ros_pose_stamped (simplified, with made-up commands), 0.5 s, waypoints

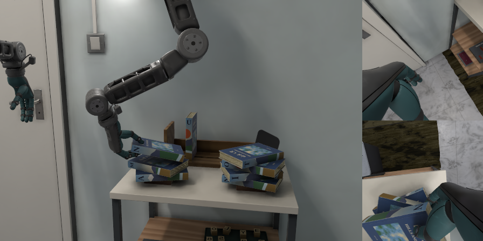R 15 -173 142, 41 -82 -39, -18 35 -92, 21, tips 17 30 124, 20 66 124, 4 65 125, -12 65 120. L 171 241 246, -55 11 -83, -80 23 56, 96, tips 15 12 123, 21 -106 124, 4 -106 125, -13 -107 122. Base. Camera -1154 -115 507, 96 -17 -23, -18 -98 0
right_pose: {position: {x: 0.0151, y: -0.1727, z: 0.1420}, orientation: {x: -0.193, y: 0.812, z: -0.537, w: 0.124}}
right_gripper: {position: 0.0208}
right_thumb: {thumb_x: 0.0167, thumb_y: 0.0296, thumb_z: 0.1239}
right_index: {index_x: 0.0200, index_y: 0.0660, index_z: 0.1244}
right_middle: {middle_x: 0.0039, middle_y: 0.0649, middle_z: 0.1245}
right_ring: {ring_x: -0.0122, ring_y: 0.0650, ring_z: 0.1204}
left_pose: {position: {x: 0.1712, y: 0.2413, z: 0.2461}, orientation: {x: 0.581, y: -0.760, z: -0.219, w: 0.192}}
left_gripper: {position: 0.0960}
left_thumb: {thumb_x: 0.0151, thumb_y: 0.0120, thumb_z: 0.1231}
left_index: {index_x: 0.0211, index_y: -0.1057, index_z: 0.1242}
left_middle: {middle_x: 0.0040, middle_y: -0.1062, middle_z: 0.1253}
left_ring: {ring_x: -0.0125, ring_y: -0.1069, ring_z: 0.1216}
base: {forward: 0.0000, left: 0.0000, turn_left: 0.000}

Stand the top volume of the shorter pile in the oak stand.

right_pose: {position: {x: 0.0162, y: -0.1736, z: 0.1457}, orientation: {x: -0.192, y: 0.810, z: -0.541, w: 0.125}}
right_gripper: {position: 0.0061}
right_thumb: {thumb_x: 0.0168, thumb_y: 0.0617, thumb_z: 0.1099}
right_index: {index_x: 0.0208, index_y: 0.0490, index_z: 0.1192}
right_middle: {middle_x: 0.0044, middle_y: 0.0557, middle_z: 0.1213}
right_ring: {ring_x: -0.0118, ring_y: 0.0637, ring_z: 0.1202}
left_pose: {position: {x: 0.1712, y: 0.2415, z: 0.2463}, orientation: {x: 0.581, y: -0.760, z: -0.219, w: 0.192}}
left_thumb: {thumb_x: 0.0150, thumb_y: 0.0120, thumb_z: 0.1231}
left_ring: {ring_x: -0.0126, ring_y: -0.1069, ring_z: 0.1215}
base: {forward: 0.0000, left: -0.0002, turn_left: 0.000}
